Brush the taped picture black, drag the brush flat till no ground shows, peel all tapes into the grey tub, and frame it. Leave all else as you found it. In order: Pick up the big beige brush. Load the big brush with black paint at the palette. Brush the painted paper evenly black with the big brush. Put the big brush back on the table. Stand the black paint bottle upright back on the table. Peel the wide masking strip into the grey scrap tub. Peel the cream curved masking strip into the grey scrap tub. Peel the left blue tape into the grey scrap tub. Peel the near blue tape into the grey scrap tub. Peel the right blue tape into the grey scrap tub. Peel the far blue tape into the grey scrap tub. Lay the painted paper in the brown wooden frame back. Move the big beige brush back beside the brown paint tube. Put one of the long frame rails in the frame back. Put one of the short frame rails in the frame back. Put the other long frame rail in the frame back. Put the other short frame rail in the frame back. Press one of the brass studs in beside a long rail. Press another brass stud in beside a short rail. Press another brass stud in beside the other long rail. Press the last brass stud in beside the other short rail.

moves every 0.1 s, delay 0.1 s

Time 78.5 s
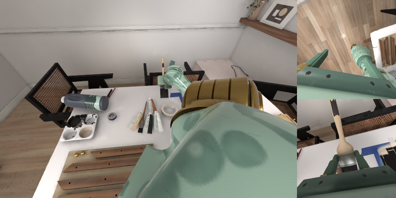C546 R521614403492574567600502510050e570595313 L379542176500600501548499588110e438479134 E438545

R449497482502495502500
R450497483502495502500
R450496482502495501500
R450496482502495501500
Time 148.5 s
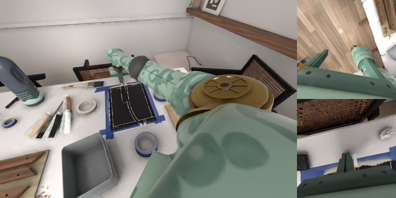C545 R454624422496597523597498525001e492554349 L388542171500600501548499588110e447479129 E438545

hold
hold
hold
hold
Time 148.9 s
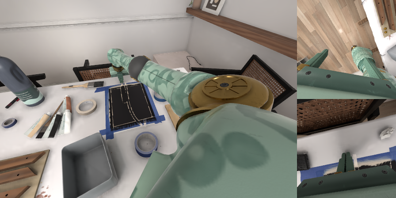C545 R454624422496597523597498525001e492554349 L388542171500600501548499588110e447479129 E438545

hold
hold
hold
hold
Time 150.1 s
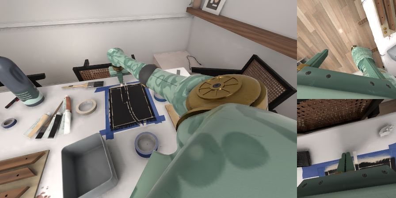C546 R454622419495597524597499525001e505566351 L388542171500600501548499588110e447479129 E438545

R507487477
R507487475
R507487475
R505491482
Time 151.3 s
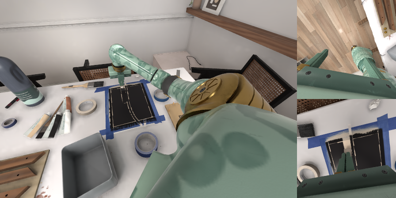C545 R460608394490597520596504528001e527576350 L388542171500600501548499588110e447479129 E438545

R508472465493496504500
R507469467493495505500
R506466470492495505500
R504461476491494505500
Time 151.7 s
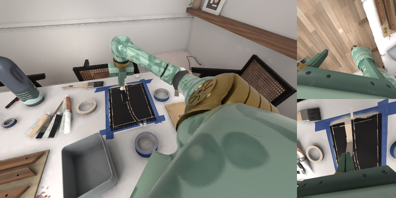C545 R464595377481598509593515534001e539567354 L388542171500600501548499588110e447479129 E438545

R501457481491494506500e506477509
R499455487492495506500e500477509
R497453491492496504500e495472510
R496453485492497502500e492471509
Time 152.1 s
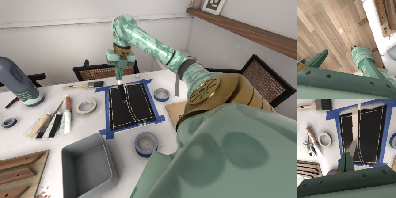C546 R464578370474596497589525538001e540559357 L388542171500600501548499588110e447479129 E438545

R496456476493498501500e491474507
R494465464493498501500
R492475455491498501500
R491481450491498501500
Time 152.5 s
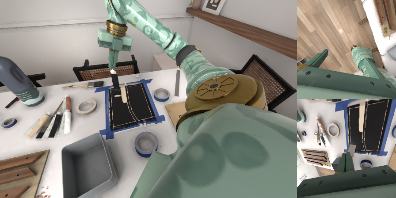C545 R461560360472595486587532538001e537548361 L388542171500600501548499588110e447479129 E438545

R491485448491498501500e485498501
R491487447490498501500e481501500
R490488448490498501500e479501499
R490490447491498501500e478502499
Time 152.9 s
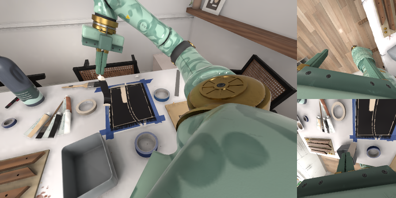C545 R457553338471592473586537535001e530545361 L388542171500600501548499588110e447479129 E438545

R491491447491498501500e474504497
R491493447491498501500
R490496447491498501500e476502496
R491498452491498501500
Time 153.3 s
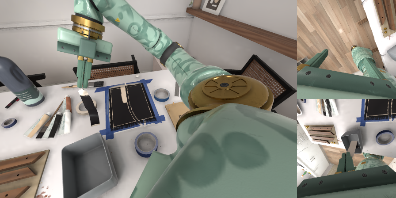C546 R453549314471587461584543533001e519546360 L388542171500600501548499588110e447479129 E438545

R492499459492498501500
R494500466494499501500
R495500472495499501500
R496500474495499501500
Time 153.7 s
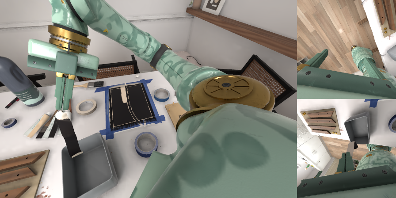C546 R449549296472583451583546530001e510547358 L388542171500600501548499588110e447479129 E438545

R496500476496499501500e483509492
R497499485
R499499495499500500500
R501500500499500500500
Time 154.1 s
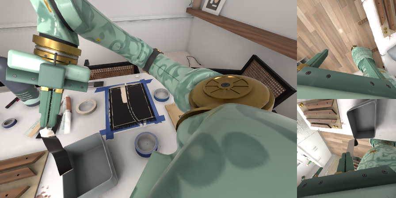C545 R447549287472580447583549529001e503550355 L388542171500600501548499588110e447479129 E438545

R501500500
hold
hold
hold
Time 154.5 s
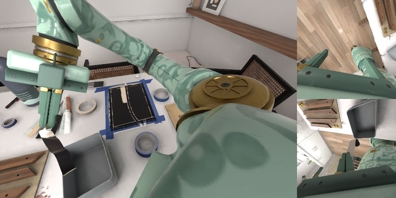C546 R447549286472579446583549528001e503550355 L388542171500600501548499588110e447479129 E438545

hold
hold
hold
hold
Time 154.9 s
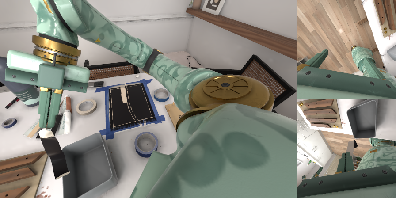C546 R447549286472579446583549528001e503550355 L388542171500600501548499588110e447479129 E438545

hold
hold
hold
hold
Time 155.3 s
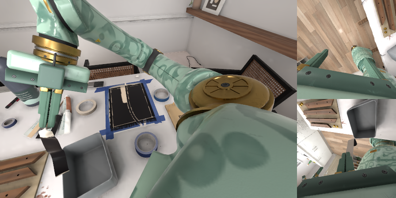C545 R447549286472579446583549528001e503550355 L388542171500600501548499588110e447479129 E438545

hold
hold
hold
hold
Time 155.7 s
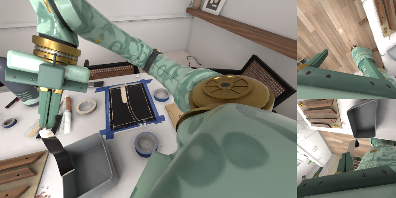C545 R447549286472579446583549528001e503550355 L388542171500600501548499588110e447479129 E438545

hold
hold
hold
hold
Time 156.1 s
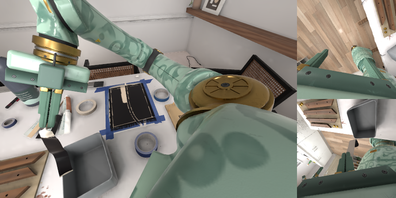C545 R447549286472579446583549528001e503550355 L388542171500600501548499588110e447479129 E438545

hold
hold
hold
hold
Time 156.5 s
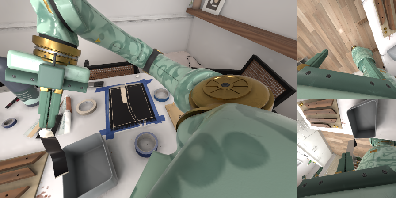C545 R447549286472579446583549528001e503550355 L388542171500600501548499588110e447479129 E438545

hold
hold
hold
hold
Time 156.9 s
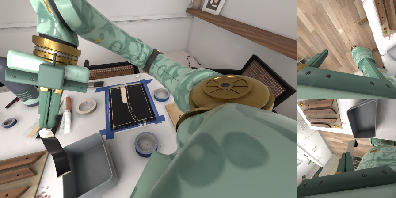C545 R447549286472579446583549528001e503550355 L388542171500600501548499588110e447479129 E438545

R500522500503500499500
R500545500506500497500e505524496
R500553500507500496500e505528494
R501553500508500495500e504524493
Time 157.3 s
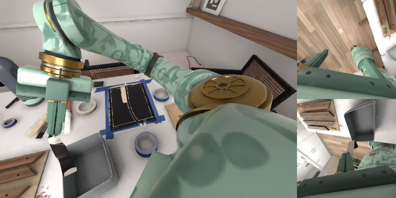C545 R447559286474582450584546530001e504555354 L388542171500600501548499588110e447479129 E438545

R502549498510500493500e498516493
R503546496513500492500e490511492
R503546495512500493500e490513490
R502548496510500495500e497519489
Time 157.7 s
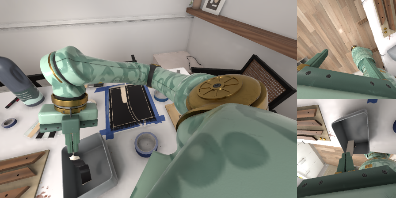C546 R448581285483591463588532537001e503564351 L388542171500600501548499588110e447479129 E438545

R502549498506500497500e507528488
R501546499502500499539e514532487
R501529500
R501509500
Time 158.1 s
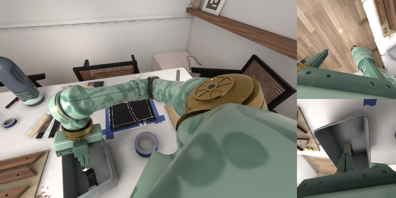C546 R449605284488595471589523539019e506577345 L388542171500600501548499588110e447479129 E438545

hold
hold
hold
R500495500
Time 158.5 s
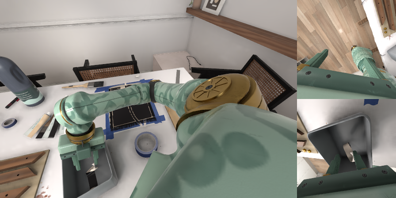C545 R449605284488595472589523539040e507577345 L388542171500600501548499588110e447479129 E438545

R500470500
R500440500e476456515
R500410500e469431517
R501388500e469409514
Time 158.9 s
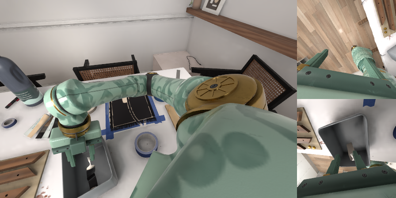C546 R449592284487595472589524539040e501567348 L388542171500600501548499588110e447479129 E438545

R502402499e480418506
R503448498e492457501
hold
hold
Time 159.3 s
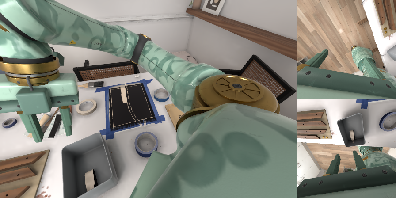C545 R449555285487595472589524539040e492537352 L388542171500600501548499588110e447479130 E438545

R500499500
hold
hold
R500500500 B498499497
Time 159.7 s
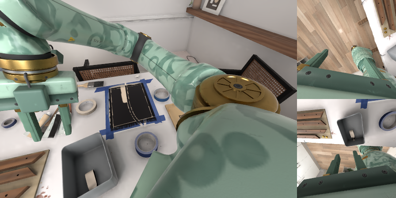C545 R449555284487595472589524539040e493536352 L388541171500600501548499588110e447479129 E438545

B493496487
B487493478
B488494480
B494497491
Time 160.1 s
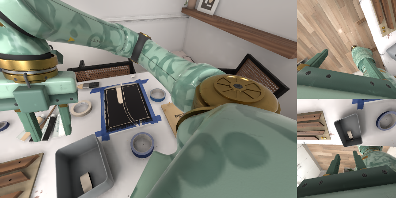C546 R449555284487595472589523539040e494536352 L388541171500600501548499588110e447478130 E438545

hold
hold
hold
hold
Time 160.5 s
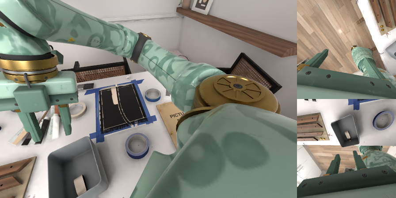C545 R449555284488595472589523539040e493536352 L388542171500600501548499588110e447479129 E438545

hold
hold
E504500
E524499
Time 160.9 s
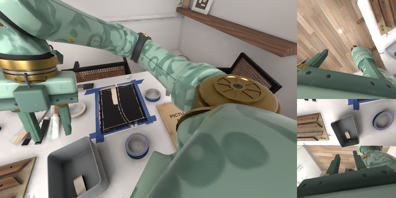C545 R449555284487595472589523539040e493536352 L388542171500600501548499588110e447479129 E438545

E554497
E585496
E602495
E600495
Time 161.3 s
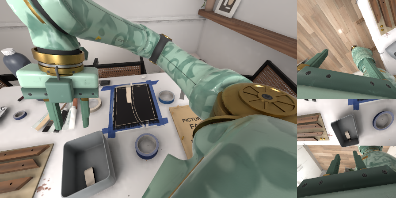C545 R463555295481595475596523516040e522537350 L377542199500600501568499573110e423479145 E452545

E577496
E545498
hold
hold
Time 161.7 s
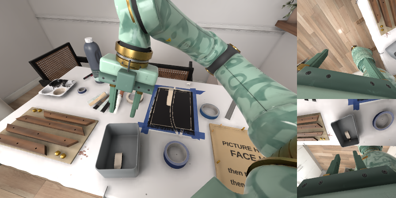C544 R484555302474595482596523486040e557537337 L372542238501600501587499549110e400479172 E470544

hold
hold
hold
hold
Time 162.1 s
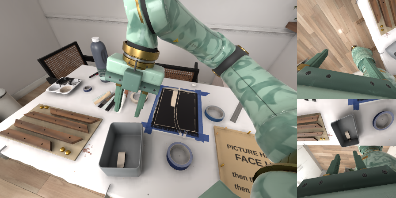C544 R485555303474595483596523484040e559537336 L373542241501600501588499547110e399479174 E471544

R511510523502502500496e526500498
R521521546503504500493e546501494
R526525555503506500500e545507491
R525525555504507499496e535513490
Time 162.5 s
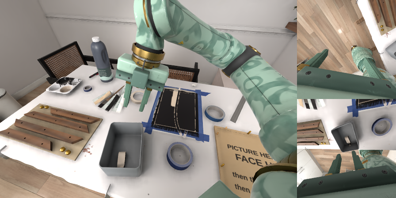C544 R490560313474595486595524482033e569537334 L373542241501600501588499547110e399479174 E471544

R524524554504507497500e525513491
R526524554503508495497e519511492
R527524555503509494500e513511494
R527523554503509493500
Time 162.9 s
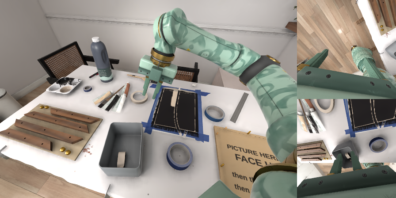C544 R502572337477597493594521472026e582543330 L373542241501600501588499547110e399479174 E471544

R527524554502509491500
R528524554502509490500
R529524553503509490500
R531524553504508490500
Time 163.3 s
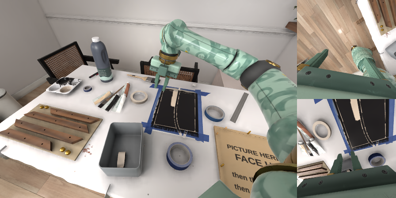C544 R514582361488599497591509460026e582545330 L373542241501600501588499547110e399479174 E471544

R531523552504506489500
R532523551505504489500
R533524550507501491500
R535524550508498492500
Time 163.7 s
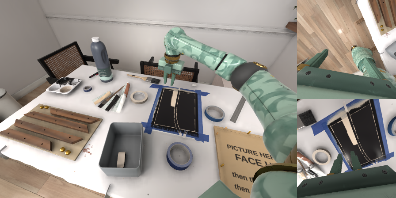C544 R531594387506600503588496452026e574549332 L373542241501600501588499547110e399479174 E471544

R536524550510495494500
R535524549512492496500
R536524548514488498500
R535522544514486500500
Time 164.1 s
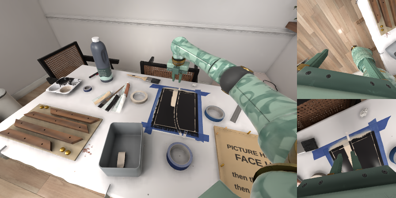C544 R545604406513598515590494458026e569552332 L373542241501600501588499547110e399479174 E471544

R522513528510491501500
hold
hold
hold
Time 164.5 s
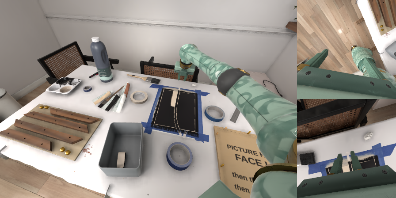C544 R555610418510595528595499470026e568553332 L373542241501600501588499547110e399479174 E471544

R499500500501500500500
hold
R500511500
R500530500499500499500
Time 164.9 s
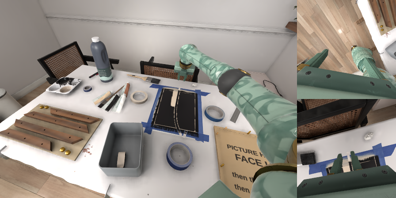C544 R555611418510595530595500470026e568554332 L373542241501600501588499547110e399479174 E471544

R500537500
R500529500500500499500
R501516499
R500505499
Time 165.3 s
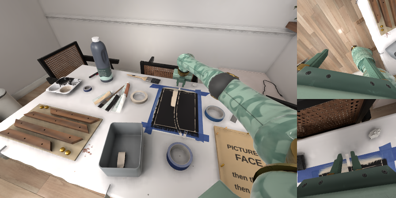C544 R555624418511595528595498470026e562557332 L373542241501600501588499547110e399479174 E471544

hold
hold
R501502500
hold
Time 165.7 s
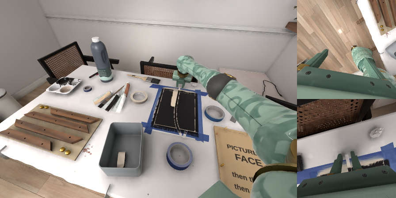C544 R555625418511595529595498470026e561558332 L373542241501600501588499547110e399479174 E471544

R500502500500500500474
hold
hold
hold
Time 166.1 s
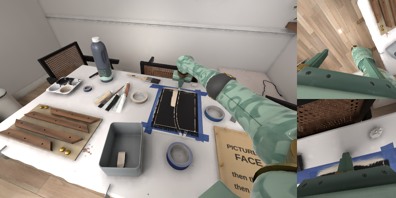C544 R555625418511595529595498470000e561558332 L373542241501600501588499547110e399479174 E471544

hold
hold
R500500498
R498496493
